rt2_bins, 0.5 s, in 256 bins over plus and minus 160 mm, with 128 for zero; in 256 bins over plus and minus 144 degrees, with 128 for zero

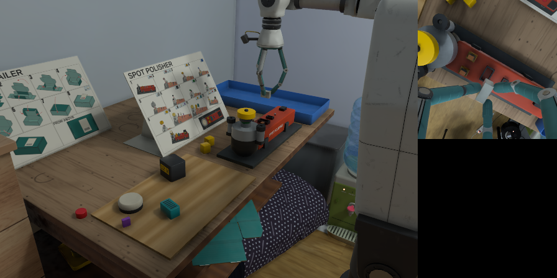R 494 -551 940, -1 1 -100, 1 -100 -1, 21, tips 0 -17 200, 14 9 200, -14 9 199. Base. Camera -3 468 1297, 53 -73 -44, -81 -59 0

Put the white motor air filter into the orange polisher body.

0 128 128 77 128 128 128 228 128 128 128 128 128 128 128 128 128 128 128 128
